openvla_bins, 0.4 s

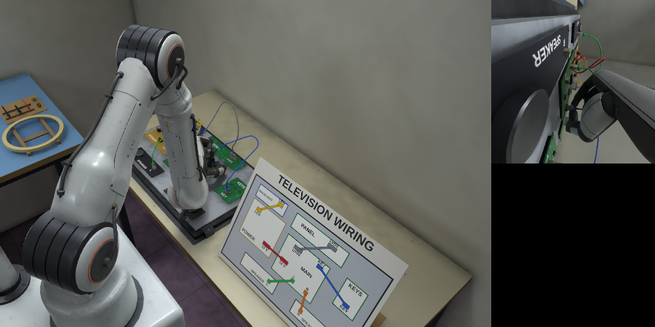R -90 -8 1369, 59 -6 80, -66 -60 45, 0, tips 22 51 153, 26 80 157, 9 63 90, -15 61 79, -31 59 72. Base. Camera 967, 0 -74 -67

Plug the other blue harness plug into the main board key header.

128 131 131 127 120 136 0 128 128 128 128 128 128 128 128 128 128 128 128 128 128 128 128 128 128
